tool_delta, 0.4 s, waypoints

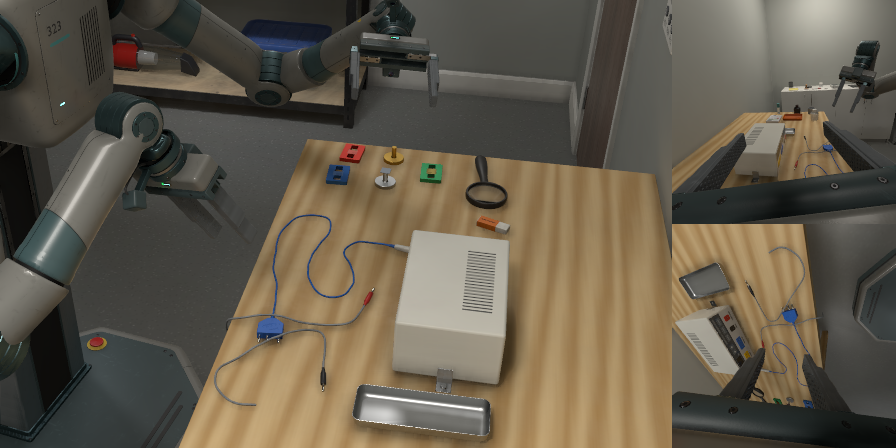R -148 817 1168, 45 85 26, -80 27 53, 62. L 115 749 1499, -3 13 -99, -100 -8 2, 128. Camera 1824, 1 57 82, 100 -2 0

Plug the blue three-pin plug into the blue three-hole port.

R491519578482545469500 L500500500500500500500
